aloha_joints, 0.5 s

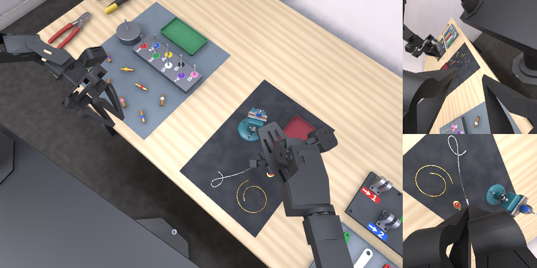R joints 35 19 85 1 61 65, 468 -184 130, 20 16 -97, 48 84 24, 0. L joints 29 -3 117 64 54 19, 333 147 208, -1 -83 -56, -42 51 -75, 39. Camera 209 -135 771, 33 17 -93, 55 -84 4
[0.511, -0.061, 2.039, 1.114, 0.951, 0.338, 0.59, 0.604, 0.338, 1.483, 0.017, 1.063, 1.131, 0.00]

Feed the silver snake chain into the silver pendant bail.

[0.608, 0.136, 1.771, 0.743, 0.807, -0.029, 0.44, 0.469, 0.387, 1.431, 0.116, 0.844, 1.530, 0.00]
